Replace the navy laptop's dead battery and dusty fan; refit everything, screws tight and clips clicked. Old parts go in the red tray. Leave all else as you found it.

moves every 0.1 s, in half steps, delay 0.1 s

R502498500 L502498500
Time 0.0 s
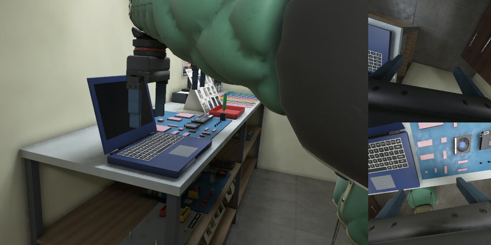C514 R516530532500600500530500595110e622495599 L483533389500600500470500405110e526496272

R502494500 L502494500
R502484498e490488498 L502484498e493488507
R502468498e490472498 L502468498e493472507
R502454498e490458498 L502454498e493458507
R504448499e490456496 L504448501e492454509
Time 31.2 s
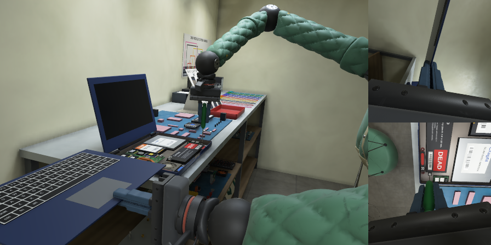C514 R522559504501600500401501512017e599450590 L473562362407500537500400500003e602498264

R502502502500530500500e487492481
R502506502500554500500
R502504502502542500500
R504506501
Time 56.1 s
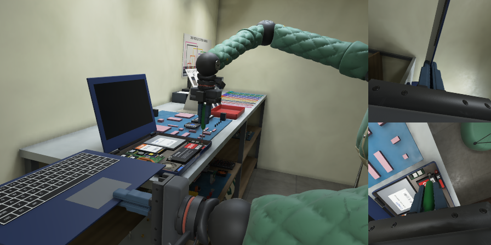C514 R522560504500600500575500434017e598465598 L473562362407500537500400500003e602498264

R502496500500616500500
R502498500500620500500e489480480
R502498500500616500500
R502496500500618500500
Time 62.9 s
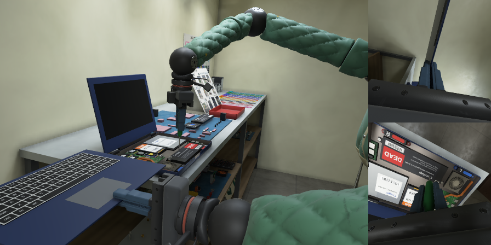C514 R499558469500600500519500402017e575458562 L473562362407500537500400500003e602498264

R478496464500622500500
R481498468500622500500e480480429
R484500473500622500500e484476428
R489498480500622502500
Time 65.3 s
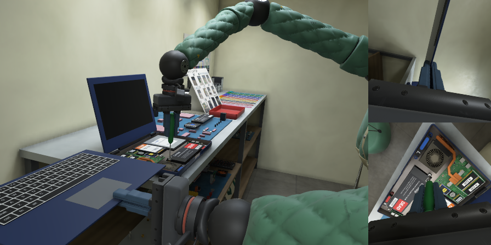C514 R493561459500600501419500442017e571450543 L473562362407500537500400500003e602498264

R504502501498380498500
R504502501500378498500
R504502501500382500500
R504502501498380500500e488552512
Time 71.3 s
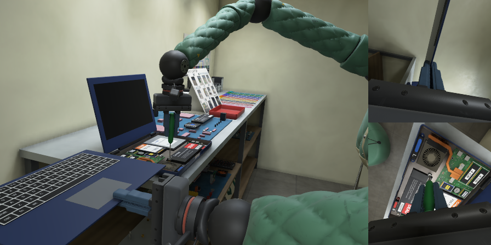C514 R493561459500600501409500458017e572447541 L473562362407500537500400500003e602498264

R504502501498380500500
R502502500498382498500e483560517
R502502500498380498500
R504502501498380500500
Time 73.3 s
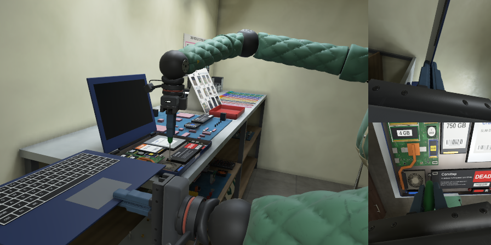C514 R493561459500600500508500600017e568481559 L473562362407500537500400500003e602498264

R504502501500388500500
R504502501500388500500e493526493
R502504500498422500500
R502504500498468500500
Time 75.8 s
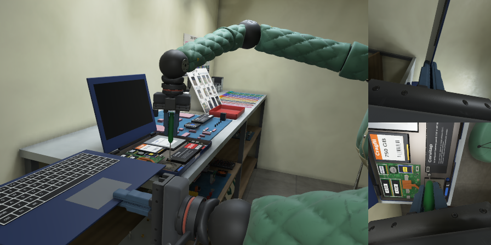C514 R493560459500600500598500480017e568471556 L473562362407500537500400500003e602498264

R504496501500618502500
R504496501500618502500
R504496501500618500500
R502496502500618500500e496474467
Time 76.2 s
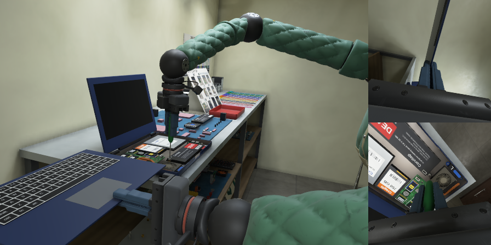C514 R493560459500600500550500413017e569464553 L473562362407500537500400500003e602498264

R502496500500618500500
R502496500500620500500
R504496501500618500500
R504496501500616500500
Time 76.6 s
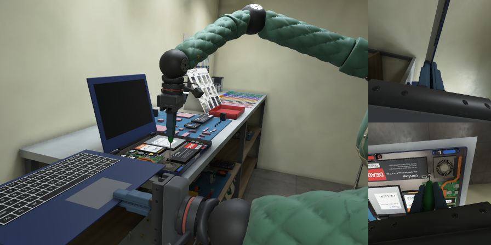C514 R493560459500600500468500405017e570457548 L473562362407500537500400500003e602498264

R504496503500618500500e498468455
R502496502500622500500
R502496500500624500500
R502496500500624500500
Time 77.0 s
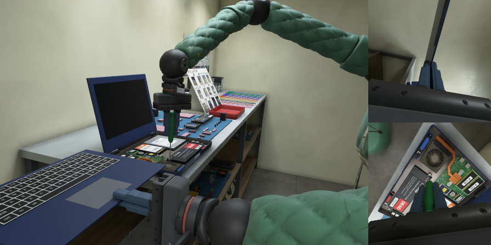C514 R493560459500600500413500451017e572447542 L473562362407500537500400500003e602498264

R502498502500600500500
R504502503500556500500
R504506503500494500500
R502504500500432500500
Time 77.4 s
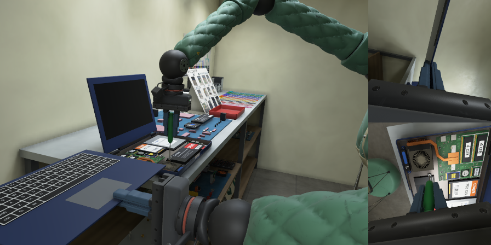C514 R493560459500600500404500528017e573440535 L473562362407500537500400500003e602498264

R504502501500392500500
R504502501498376500500
R504502501498376498500
R504502501498378498500e482562523
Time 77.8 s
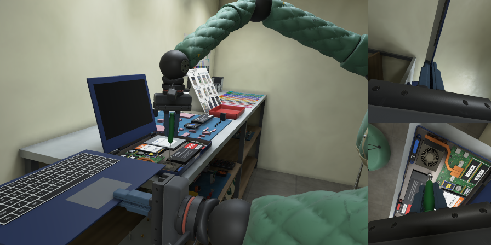C514 R493561459500600501406500466017e571448541 L473562362407500537500400500003e602498264

R504502501498378500500
R504502501498380500500
R504502501500378500500
R504502501498382500500
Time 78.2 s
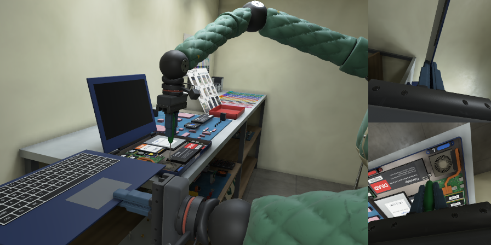C514 R493560459500600501464500407017e570456548 L473562362407500537500400500003e602498264

R504502501498378498500e486556512
R504502501498380498500
R504502501498380498500
R504502501498382500500
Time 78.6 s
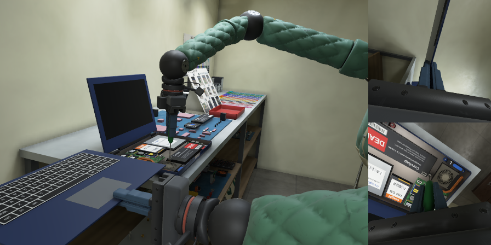C514 R493560459500600501547501412017e569464552 L473562362407500537500400500003e602498264

R504502501498380500500e489544502
R504502501498380500500
R504502501500382498500
R504502501500382498500
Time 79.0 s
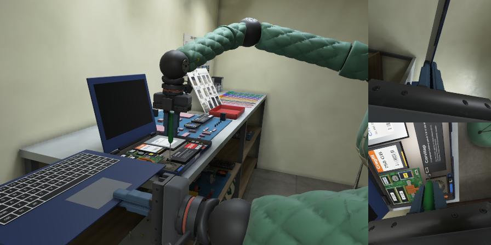C514 R493560459500600500597501477017e569471555 L473562362407500537500400500003e602498264

R502502502498382498500e492542501
R504502503498384498500
R504502503498386500500
R504502501500384500500
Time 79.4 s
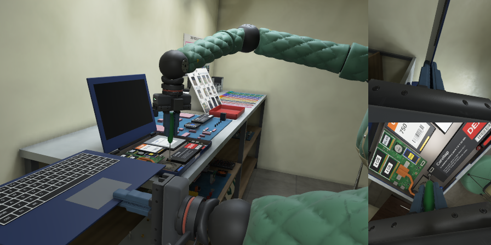C514 R493560459500600500583500556017e568476557 L473562362407500537500400500003e602498264

R502502500500384498500e491534492
R504502501500384500500
R504502501498386500500
R504502501498386500500e493526493
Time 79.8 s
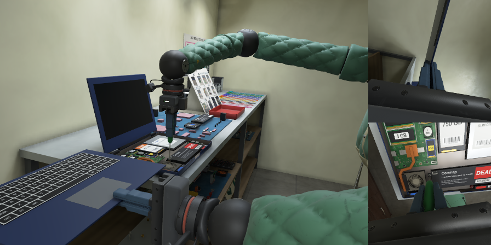C514 R493560459500600500517500599017e568481559 L473562362407500537500400500003e602498264

R502502500500386498500
R502502500500392500500
R504502501500428500500
R504502501498468500500
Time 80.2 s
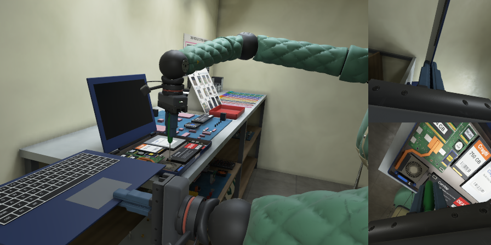C514 R493560459500600501441500581017e568484559 L473562362407500537500400500003e602498264

hold
hold
R504498501
R504494501500506500500
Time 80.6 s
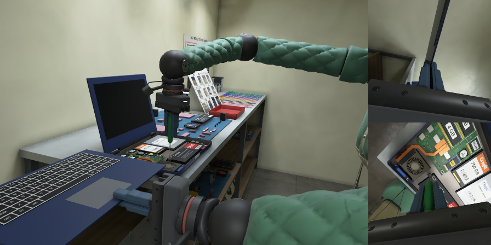C514 R493560459500600500431500572017e568485560 L473562362407500537500400500003e602498264

R504492501500544500500
R502492500500586500500
R502494502500610500500e495492485
R504496503500612500500
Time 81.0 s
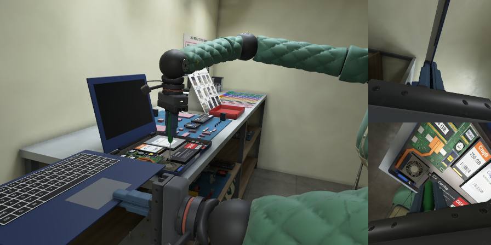C514 R493560459500600500455500589017e568484559 L473562362407500537500400500003e602498264

R504496501500614500500e495486483
R504498501500614500500
R502496500500612502500
R502496500500612502500
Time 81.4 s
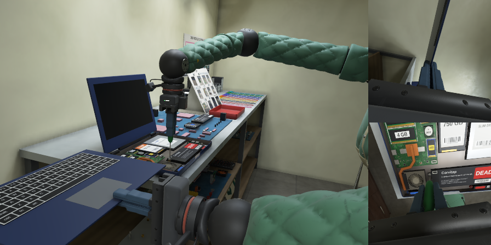C514 R493560459501600500534500594017e568479558 L473562362407500537500400500003e602498264

R502494500500616500500e495484481
R504496503500620500500
R504496503500618500500
R504496501500618500500e496484479
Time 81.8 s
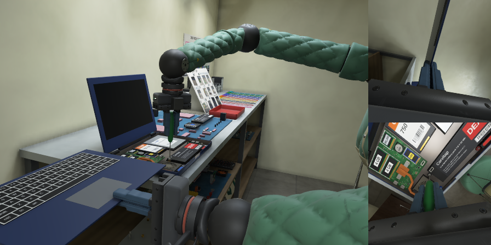C514 R493560459500600500592500539017e568475557 L473562362407500537500400500003e602498264

R502496500500618500500
R502496500500618502500
R502496502500618502500e496480477
R504498503500620500500
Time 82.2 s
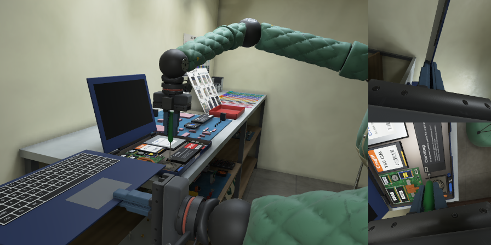C514 R493560459500600500590500457017e569469555 L473562362407500537500400500003e602498264

R504496501500618500500
R502496500500618500500e495476469
R502496500500618500500
R502496500500620500500
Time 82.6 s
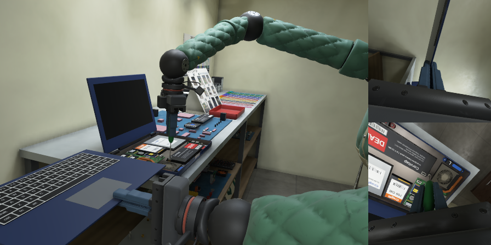C514 R493560459500600500528500404017e569463552 L473562362407500537500400500003e602498264

R504496503500618500500
R504496503500618500500e497470461
R504496501500618500500
R502496500500620500500
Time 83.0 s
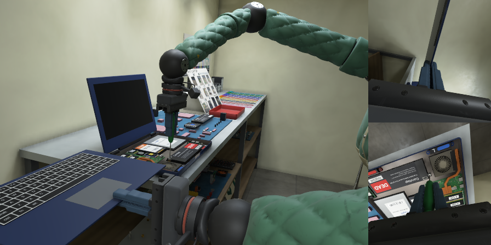C514 R493560459500600500455500411017e571454547 L473562362407500537500400500003e602498264

R502496500500622500500
R502496500500622500500
R504496503500622500500
R504498503500594500500
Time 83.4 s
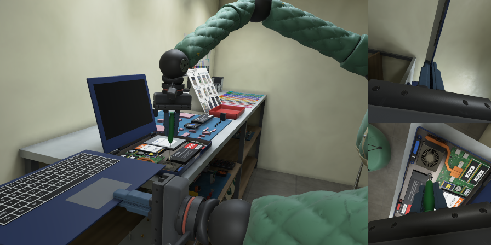C514 R493560459500600500401500487017e572445540 L473562362407500537500400500003e602498264

R504504501500544500500
R502504500500480500500
R502504500500422500500
R502502500498386500500
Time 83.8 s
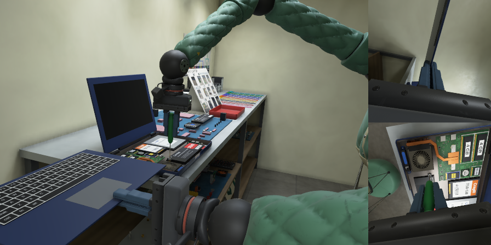C514 R493560459500600501403500522017e573441536 L473562362407500537500400500003e602498264

R504502501498378500500e482564533
R504502503498376500500
R504502501500376500500
R504502501498380500500
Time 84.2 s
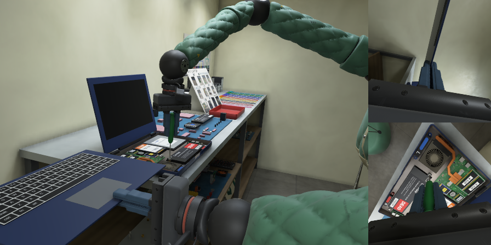C514 R493560459500600501418500443017e571450544 L473562362407500537500400500003e602498264

R504502501498382500500e485556518
R504504501498378498500
R504504501500380500500
R504504501500380500500
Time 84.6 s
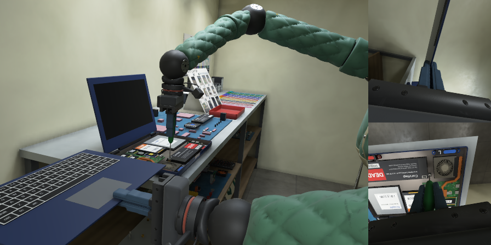C514 R493560459500600500478500402017e570459549 L473562362407500537500400500003e602498264

R504504501498380498500
R502504502498380498500e488552508
R504504503498380498500
R504504501498380500500
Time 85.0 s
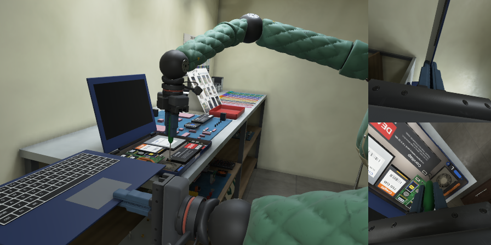C514 R493560459500600501567501426017e569467553 L473562362407500537500400500003e602498264

R504504501500382500500e490542500
R504504501500378500500
R504504501498378498500
R502504502498380498500
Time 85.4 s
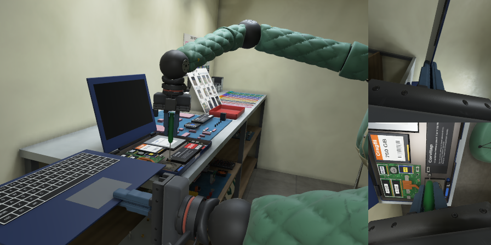C514 R493560459499600501600501501017e568472556 L473562362407500537500400500003e602498264

R502504502498382498500e490540496
R504504501498384500500
R504504501500386500500
R504504501500388500500
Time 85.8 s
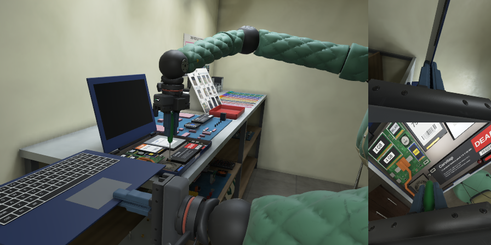C514 R493560459500600500566500575017e568478558 L473562362407500537500400500003e602498264

R504504501498386500500e493530495
R504504501498384500500
R504504501500384500500
R504504501500386500500
